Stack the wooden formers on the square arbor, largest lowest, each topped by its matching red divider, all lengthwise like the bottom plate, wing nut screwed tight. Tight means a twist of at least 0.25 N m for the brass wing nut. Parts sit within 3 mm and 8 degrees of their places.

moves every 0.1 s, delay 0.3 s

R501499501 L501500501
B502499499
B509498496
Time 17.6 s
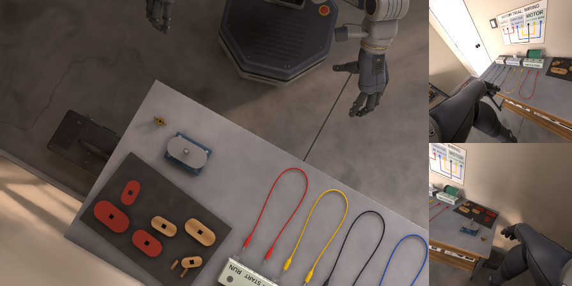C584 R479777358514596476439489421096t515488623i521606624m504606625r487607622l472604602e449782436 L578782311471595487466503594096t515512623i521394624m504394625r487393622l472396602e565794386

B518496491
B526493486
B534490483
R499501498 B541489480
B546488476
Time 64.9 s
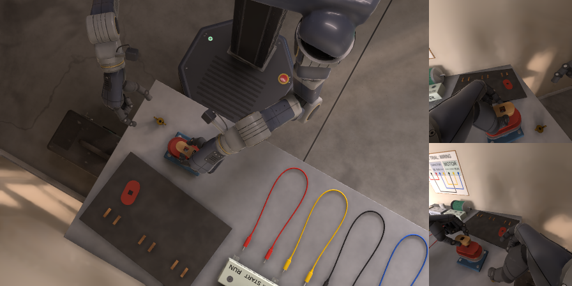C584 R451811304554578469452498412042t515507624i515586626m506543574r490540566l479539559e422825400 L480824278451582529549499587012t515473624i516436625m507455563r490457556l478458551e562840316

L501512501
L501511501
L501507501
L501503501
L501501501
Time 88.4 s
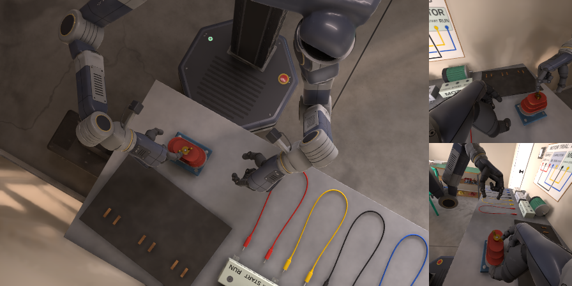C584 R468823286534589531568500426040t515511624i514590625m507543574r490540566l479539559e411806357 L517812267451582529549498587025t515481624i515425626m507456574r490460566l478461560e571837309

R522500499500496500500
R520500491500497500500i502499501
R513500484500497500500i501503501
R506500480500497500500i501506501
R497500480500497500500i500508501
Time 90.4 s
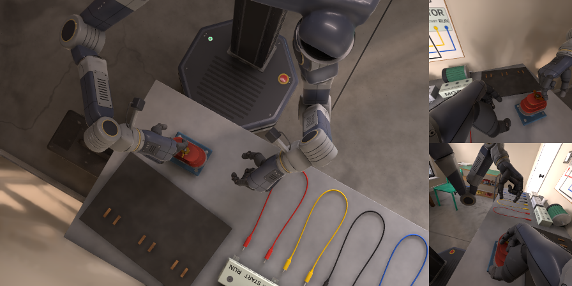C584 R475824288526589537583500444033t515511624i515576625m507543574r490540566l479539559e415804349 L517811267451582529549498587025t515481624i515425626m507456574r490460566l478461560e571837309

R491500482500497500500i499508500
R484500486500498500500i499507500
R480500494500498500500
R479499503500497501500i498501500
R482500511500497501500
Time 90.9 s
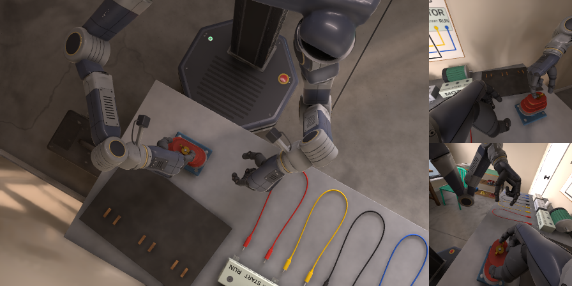C584 R475824279523589539586500449036t515511624i516583626m507543574r490540566l479539559e418798340 L517811267451582529549498587025t515481624i515425626m507456574r490460566l478461560e571837309

R488500517500497500500i498496499
R496500521500497500500i499493500
R503500521500497500500i501491500
R511500518500496500500i502490500e498504506
R519500513500496500500i503492500e501502499
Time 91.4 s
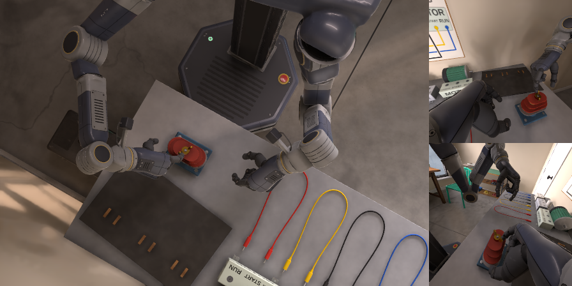C584 R467824283521589540589500454040t515511624i513589625m507543574r490540566l479539559e415799344 L517812267451582529549498587025t515481624i515425626m507456574r490460566l478461560e571837309

R522499504500496500500e506500492
R521500496501496500500i502501501e510497486
R515500487501497500500i501504501
R509501482500497500500i501506501
R500500482499497500500i500507500
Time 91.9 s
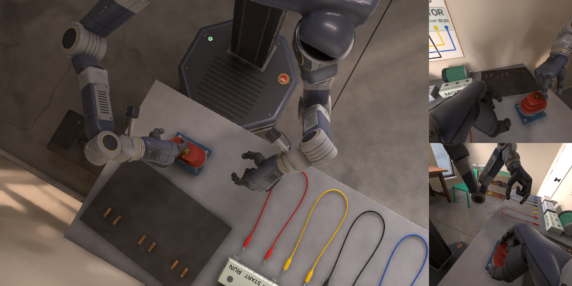C584 R474824287518589542591500459033t515511624i515575625m507543574r490540566l479539559e417800343 L517811267451582529549498587025t515481624i515425626m507456574r490460566l478461560e571837309

R494500484499498500500i499508500
R494500491500499500500i498507500
R497499497
hold
Ri498499499
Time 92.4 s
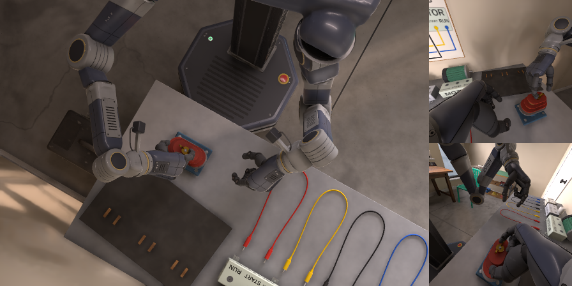C584 R475824279517589543593500464036t515511624i517583626m507543574r490540566l479539559e421796335 L517811267451582529549498587025t515481624i515425626m507456574r490460566l478461560e571837309

R500500501498500501500t500505500i498502499
R506501502493499502500t500513500i499501500
R512502503488497503500t500512500
R514502505486496504500t500510500
R513501505485495505500t500498500i500498500e494503508
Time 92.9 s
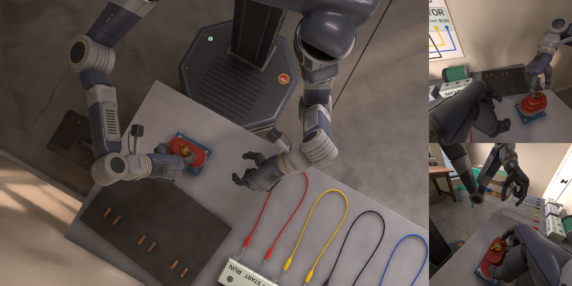C584 R475824278515590541594500465036t515513624i515586625m507543574r490540566l479539559e421796336 L517811267451582529549498587025t515481624i515425626m507456574r490460566l478461560e571837309

R508501505485495505500t501506498i501487499m500500499r500500499l500500499e493502508
R503500504485495504500t501500500i500498500m499500500r499500500l501500500e493503509
R501499504485495504500t500502500i500492500
R500499504486498504500t500500501i500488500r500500501l500500501
R500499503492514503500i500488500
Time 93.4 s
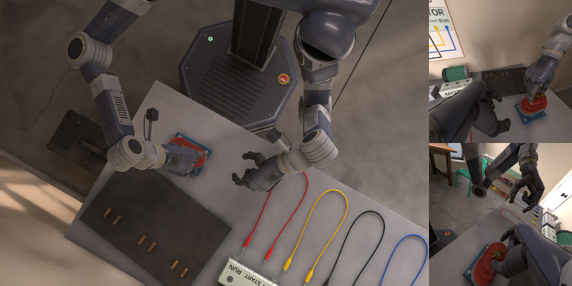C584 R480826279505599516596500473022t515525624i515580625m507543574r490540565l479539559e418798340 L517811267451582529549498587025t515481624i515425626m507456574r490460566l478461560e571837308

R499500502497530501500t500502500i500489500
R499500502499537500500t500503500
R500499502500538500500t501511497i501489497m501500499r500500499l501500499e495505512
R501499501500538500500t504525492i504476491m501500497r500500497l501500497
R502499501500538500500t503519495i502483495
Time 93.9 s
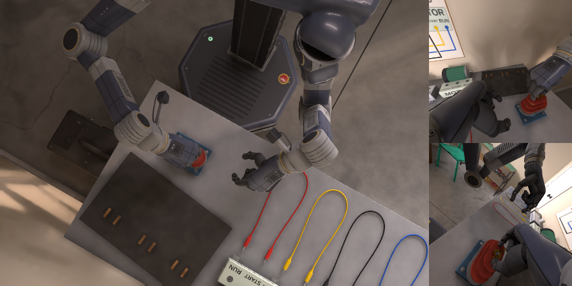C584 R480826279500600500582500443014t514526624i515567626m506543574r490540566l478539560e414803349 L517811267451582529549498587025t515481624i515425626m507456574r490460566l478461560e571837309

R502500502500538500500t503511497i501490497m500500497r500500497l501500497
R502501502500538500500t504506499i499496499m500500497r500500497l501500497e509502489
R501501502501539500500t505505499i500497499m500500497r500500497
R501501502501539500500t505502500i499500500m500500497r500500497l500500498
R501502502501539501500t506499500i500502500m500500497r500500497l500500498
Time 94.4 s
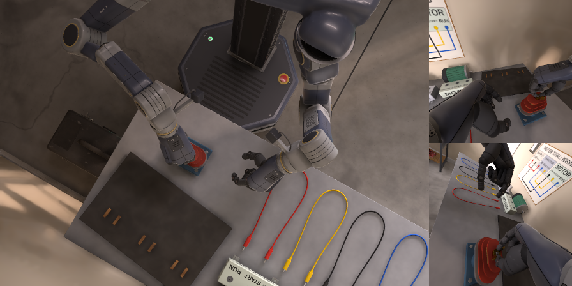C584 R480825279500600499525499403001t510535622i517558623m507543570r490540562l479539556e416805348 L517811267451582529549498587025t515481624i515425626m507456574r490460566l478461560e571837309

R501502502501539501500t506498501i499503501m500500497r500501498l500501499e527497472
R500501502501539501500t507497501i499504501m500501499
R500501502501537501500t507496502i498505502m500500501r499501501l500501501e529496475
R500502503501529501500t508496502m500500503r499501502l500500502e519486478
R500501503502520501500t509495502i498506501m500500503r499500503l500500502e504473481
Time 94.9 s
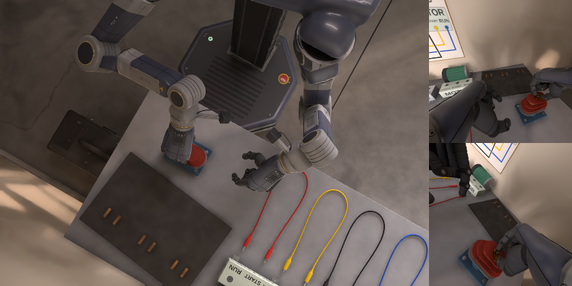C584 R480825279501600499462499408002t507534622i517559623m507544566r491540559l479539553e428805336 L517811267451582529549498587025t515481624i515425626m507456574r490460566l478461560e571837309

R499502503502511501500i498506501m500500503l500500502e499478488
Rm500500503r500500502l500500502
Rt511498502i498504502r500500502
Rt511497502i498505502m500500502l501499502
R499501503502499501500t510497502i498504502e497497500
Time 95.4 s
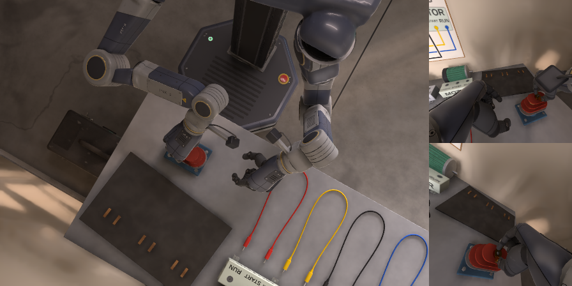C584 R480825278500600499430499428003t504533622i518559623m507544570r490541562l478540556e431797329 L517812267451582529549498587025t515481624i515425626m507456574r490460566l478461560e571837309

R499501503502482501500t510494502i498508501m500500501r500500501e480486507
R499500503501468500500t509487502i498515501m500500502r500500502l500500501e467484517
R499489504500476499500t508483501i498519501l500500502
R497477504499491497500t506485501i499516501m499500502
R491471507497499492500
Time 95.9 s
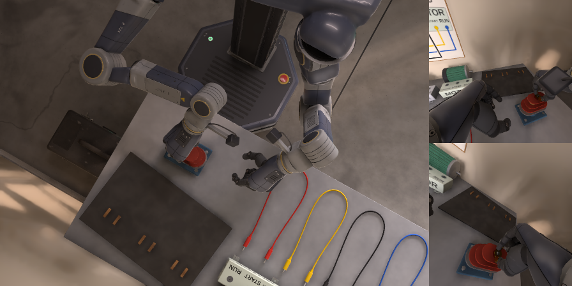C584 R480825279500600499445499417006t508531623i517561624m507544572r490541564l479539558e423792332 L517812267451582529549498587025t515481624i515425626m507456574r490460566l478461560e571837309

R484473511494502488500t501497500i500503500
R479480514493502486500e475512535
R477487516493502485500i500499500e476518542
R477491516493502485500e481523546
R479492515493502485500e488529548
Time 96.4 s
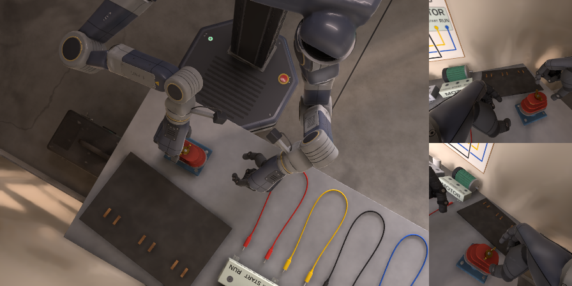C584 R475812283516598491456500410032t515514624i515580626m506544574r490541566l479539560e413794343 L517811267451582529549498587025t515481624i515425626m507456574r490460566l478461560e571837309

R479492515493501486500e497534549
R479493515493501486500
R479494515493502486500
R480494514493502486500
R485495511494501489500
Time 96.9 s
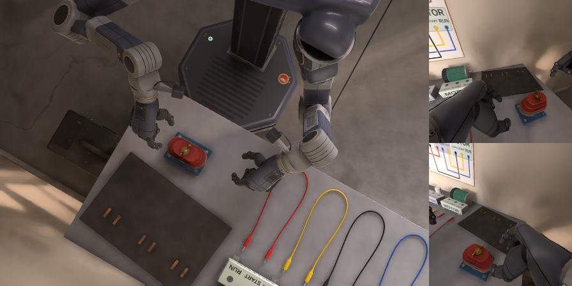C584 R465808289540589479454500411032t515514624i515579626m506544574r490541566l479539560e409809369 L517811267451582529549498587025t515481624i515425626m507456574r490460566l478461560e571837309

R490496507496501493500
R495498504
R499499502500500499500
hold
hold
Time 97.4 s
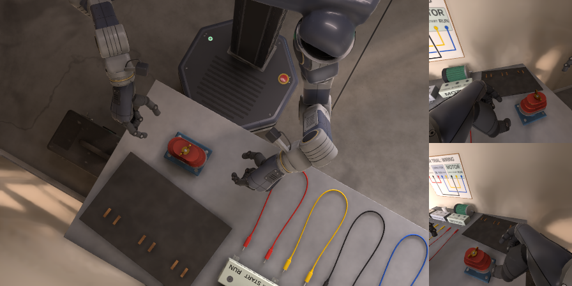C584 R457805295556577469451500413032t515514624i515579626m506544574r490541566l479539560e414820385 L517811267451582529549498587025t515481624i515425626m507456574r490460566l478461560e571837309

hold
hold
hold
hold
hold
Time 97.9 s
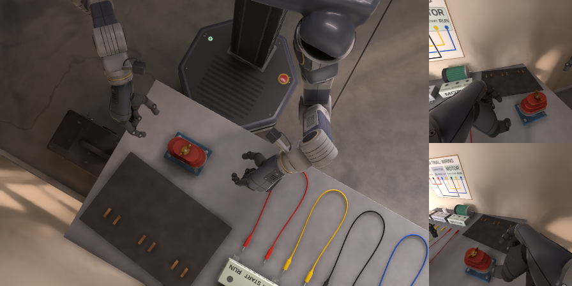C584 R457805295556577469451500413032t515514624i515579626m506544574r490541566l479539560e414820385 L517811267451582529549498587025t515481624i515425626m507456574r490460566l478461560e571837309

hold
hold
hold
hold
hold
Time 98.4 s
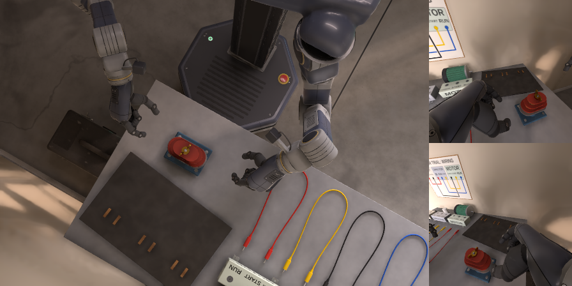C584 R457805295556577469451500413032t515514624i515579626m506544574r490541566l479539560e414820385 L517811267451582529549498587025t515481624i515425626m507456574r490460566l478461560e571837309

done
